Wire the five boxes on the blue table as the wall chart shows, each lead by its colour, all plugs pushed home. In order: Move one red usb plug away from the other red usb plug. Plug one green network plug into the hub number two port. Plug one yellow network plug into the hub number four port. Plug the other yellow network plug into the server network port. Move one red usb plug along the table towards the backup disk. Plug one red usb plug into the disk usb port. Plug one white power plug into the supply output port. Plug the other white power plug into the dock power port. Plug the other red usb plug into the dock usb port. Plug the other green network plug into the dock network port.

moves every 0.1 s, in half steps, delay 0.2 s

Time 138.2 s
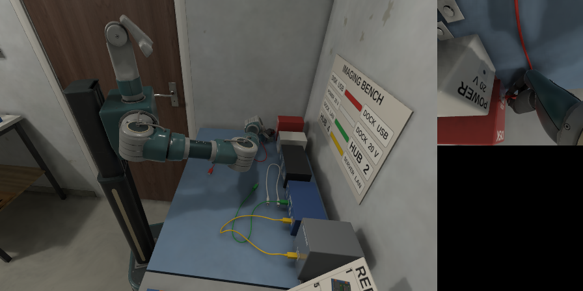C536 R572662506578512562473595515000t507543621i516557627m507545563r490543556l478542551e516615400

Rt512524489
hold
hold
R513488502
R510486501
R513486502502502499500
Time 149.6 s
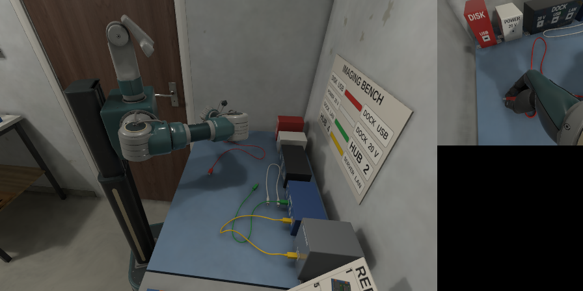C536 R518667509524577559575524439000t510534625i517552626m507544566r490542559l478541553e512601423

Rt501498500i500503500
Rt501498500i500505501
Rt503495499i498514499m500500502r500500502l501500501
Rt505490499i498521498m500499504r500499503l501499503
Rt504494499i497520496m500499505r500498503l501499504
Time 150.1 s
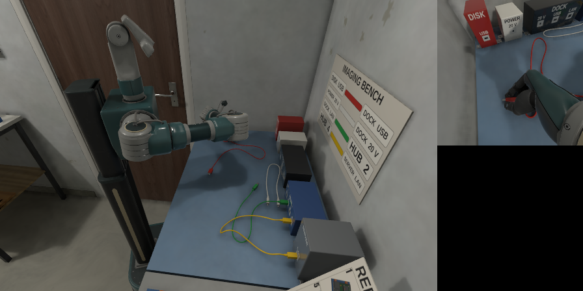C536 R518668509524577559575524439003t509530625i517551626m507544567r490542560l478540554e512601423

Rt503499500i498517498m500500502r500499503
Rt501503500i498511500m500500502
Rm500500502r500500502l500500501
Ri498506502l500500501
Ri498505503
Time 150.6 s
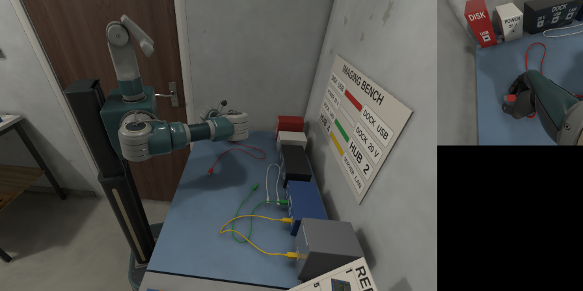C536 R517667509524577559575524439018t514525624i515571622m507543572r490540564l479539558e512600424

Rr500500501
Ri499504503
hold
R500506500i499504503
Ri499504502
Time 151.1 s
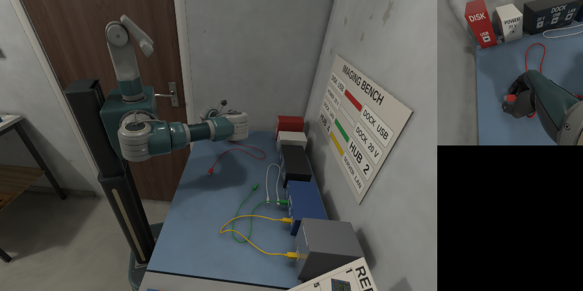C536 R517667509524577559576523439016t515526624i515570624m507543574r490540566l479539559e512600424

hold
R499508503501498502500
Ri499505501
R499504503
R499496503e501508497
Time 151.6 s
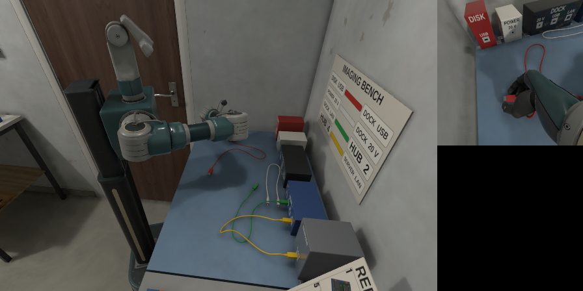C536 R517667509524577559576523439015t515526624i515568626m507543574r490540566l479539559e512600423

R498490501e502512495
R497484499i499503500e502512492
R497478499499498498500i500499500e502508492
R496478497498496496500i500496499e502508495
R494480494495492491500i501496499e502508492
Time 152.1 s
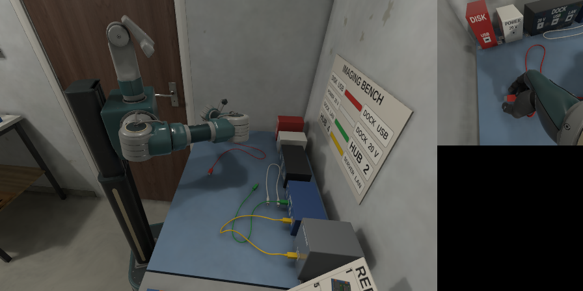C536 R518666509523577559576524439017t515526624i514572627m507543574r490540566l479539559e513602422

R490478485491484487500i501497499e506506485
R487478480489478483500e507506480
R485480476487476480500i500499500e508510477
R485484476487476480500e506514478
R484488475488476479500e507514476
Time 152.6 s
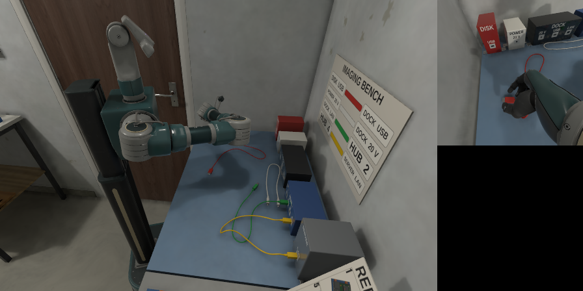C536 R516660507524578557583514446015t515526624i515568625m507543574r490540566l479539559e514603419

R484488475488476479500e506516474
R482490471490476478500e506510474
R484490475492480481500e507492480
R486494478495486487500e506480490
R491496487498492492500e504480495
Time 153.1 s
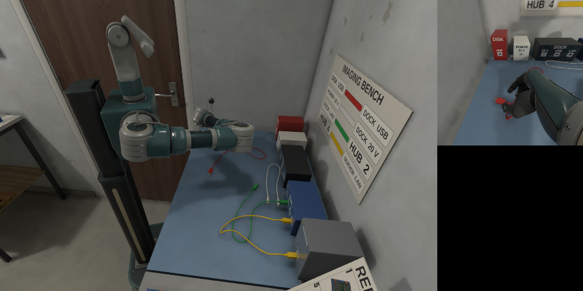C536 R513656500526580555593494465015t515526624i515567626m507543574r490540566l479539559e516606413

R494498494e502486499
hold
hold
hold
hold
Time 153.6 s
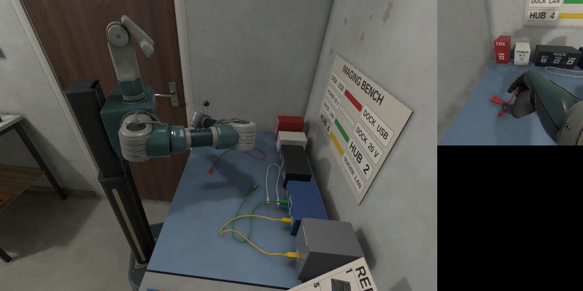C536 R511655497528579555595487471015t515526624i515567626m507543574r490540566l479539559e517602411

R497500495t501502500i500498500
R496500484t500504499i500495499r500500499e505480493
R493500454t500502500i500498500r500501500e510468476
R489498431r500501500e514468458
R488500429r500500501e513486452
R492500447
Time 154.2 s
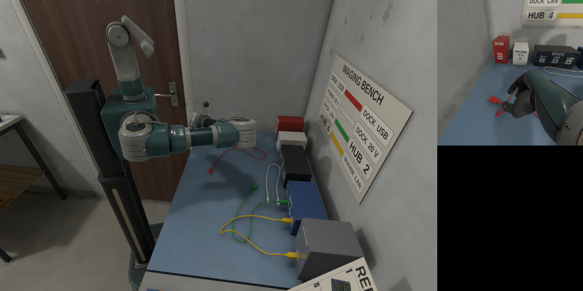C536 R510655493528579555595487471010t515529624i515564625m507543574r490540566l479539559e517599410

R495500473
hold
hold
hold
hold
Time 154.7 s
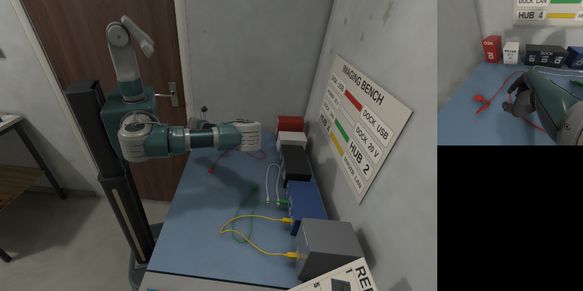C536 R509655481528579555595487471011t515528624i515565626m507543574r490540567l479539559e519597402

hold
R497500504
hold
hold
hold
hold
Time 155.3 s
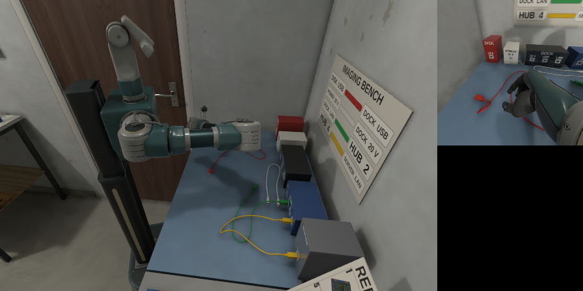C536 R509655482528579555595487471011t515528624i515565626m507543574r490540567l479539559e519597402

B497506498
B492518494
R496500502 B486532490
B480544486
B476553483
B474559481
B473562480
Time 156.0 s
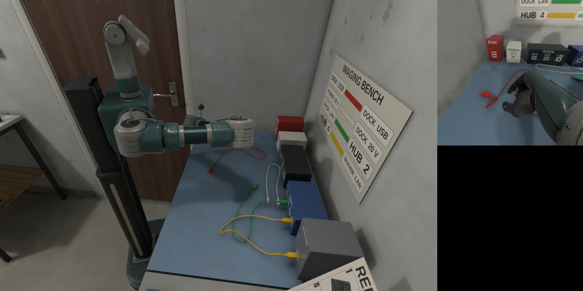C536 R503655489529579554594487469011t515528624i515565626m507543574r490540567l479539559e512597410

B473561481
R500500500 B475557482
B478549484
B483539487
B488527491
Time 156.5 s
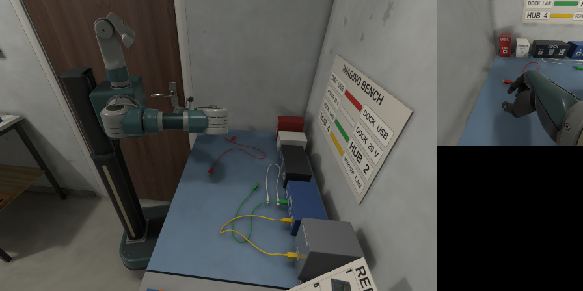C536 R488655510532579552592487463011t515528624i515565626m507543574r490540567l479539559e492597429

B494514496
R500500496500500500500
hold
hold
hold
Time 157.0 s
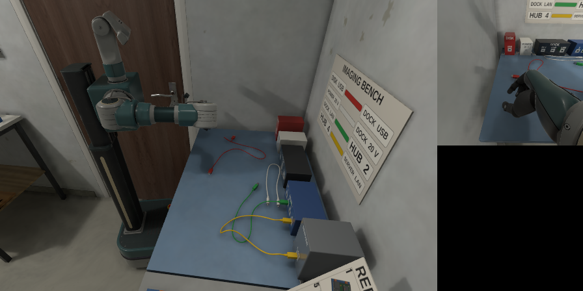C536 R483656519534579551591487460011t515528624i515565626m507543574r490540567l479539559e484597438

hold
hold
hold
hold
Ri499501500
